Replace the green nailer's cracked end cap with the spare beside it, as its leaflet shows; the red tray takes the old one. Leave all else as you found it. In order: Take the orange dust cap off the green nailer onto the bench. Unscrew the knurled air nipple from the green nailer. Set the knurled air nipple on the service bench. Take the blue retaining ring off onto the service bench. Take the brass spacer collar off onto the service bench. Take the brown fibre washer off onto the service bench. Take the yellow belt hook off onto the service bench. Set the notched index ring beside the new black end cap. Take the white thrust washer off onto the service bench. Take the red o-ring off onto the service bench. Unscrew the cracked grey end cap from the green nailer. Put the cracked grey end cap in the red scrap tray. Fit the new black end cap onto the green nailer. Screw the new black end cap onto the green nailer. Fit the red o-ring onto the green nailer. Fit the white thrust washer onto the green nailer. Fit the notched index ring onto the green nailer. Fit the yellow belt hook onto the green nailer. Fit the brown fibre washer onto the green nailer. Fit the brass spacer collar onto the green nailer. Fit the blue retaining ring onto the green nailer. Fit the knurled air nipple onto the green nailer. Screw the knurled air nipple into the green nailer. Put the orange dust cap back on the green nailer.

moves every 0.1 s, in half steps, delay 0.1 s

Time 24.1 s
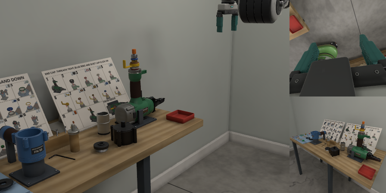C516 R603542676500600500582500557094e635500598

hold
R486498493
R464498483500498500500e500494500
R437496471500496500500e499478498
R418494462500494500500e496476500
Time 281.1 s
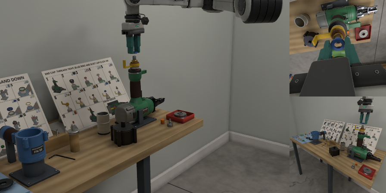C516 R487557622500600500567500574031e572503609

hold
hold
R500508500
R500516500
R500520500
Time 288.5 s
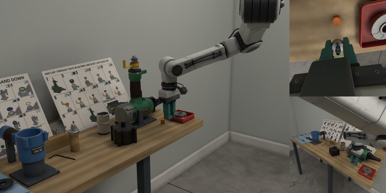C516 R524623604500600500563500578025e606538603

R478404510499466498500
R475404513499464498500
R473404514500464500500
R473404512500464500500e477432517
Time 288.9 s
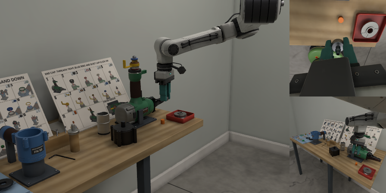C516 R519602607500600500542500591025e602525608

R473404512500466500500e478430514
R471404515500466500500e476436510
R473406514500464500500e479442507
R473408514500464500500e475440507
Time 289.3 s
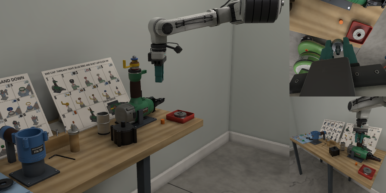C516 R513582610500600501517499599025e598511610

R470412515500464500500
R464420518498466501500
R455434522500466500500
R448448525500464500500
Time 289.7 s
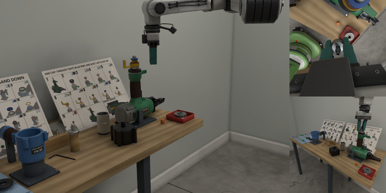C516 R506564613500600500491500600025e590501610

R441462530500466500500
R436476532500468500500e430488495
R439488531502472499500e436492493
R451496523503478501500e449498494
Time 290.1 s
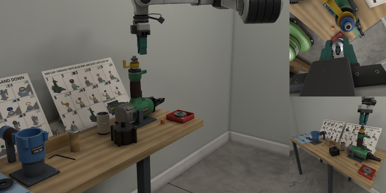C516 R493557619500600499466501594025e576499609

R470500515501486502500
R486500508
hold
hold
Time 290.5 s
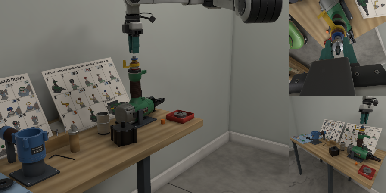C516 R487557622500600500458500591025e572499609

hold
R502508499
R502518499
R502520499
